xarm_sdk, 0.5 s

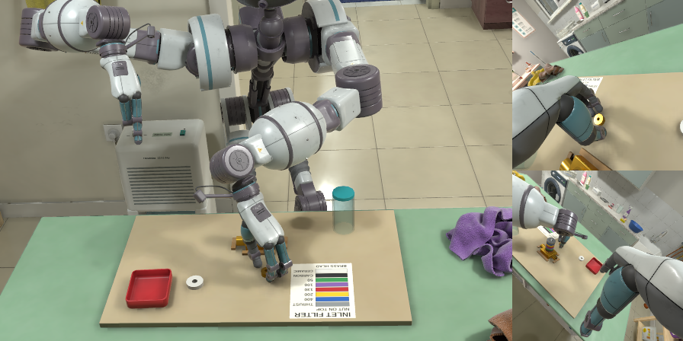R 603 -438 291, 0 0 -100, 100 0 0, 83, tips 21 -14 152, 22 126 154, 8 54 93. L 915 -200 36, 0 0 -100, -87 -48 0, 34, tips 21 -30 153, 33 -86 155, 8 -84 154. Camera 2145 -396 1103, -83 13 -54, 20 98 -8
right.set_servo_cartesian([602.9, -437.7, 291.4, 180.0, 0.0, 90.0])
right.set_gripper_position(594)
right.move_thumb(21.4, -13.8, 151.8)
right.move_index(21.8, 125.5, 154.1)
right.move_middle(8.4, 54.2, 92.8)
left.set_servo_cartesian([914.5, -200.5, 35.8, -180.0, 0.2, -61.0])
left.set_gripper_position(245)
left.move_thumb(21.1, -30.2, 153.3)
left.move_index(33.1, -85.6, 155.0)
left.move_middle(8.3, -84.1, 154.4)

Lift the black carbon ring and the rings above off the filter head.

right.set_servo_cartesian([603.0, -437.4, 291.5, 180.0, 0.0, 90.0])
right.move_thumb(21.2, -13.5, 151.9)
right.move_index(21.6, 129.5, 152.5)
right.move_middle(8.4, 54.6, 92.6)
left.set_servo_cartesian([916.0, -200.2, 92.2, -180.3, 0.1, -71.0])
left.set_gripper_position(374)
left.move_thumb(21.5, -20.0, 153.2)
left.move_index(33.4, -95.1, 154.7)
left.move_middle(9.2, -95.2, 154.4)
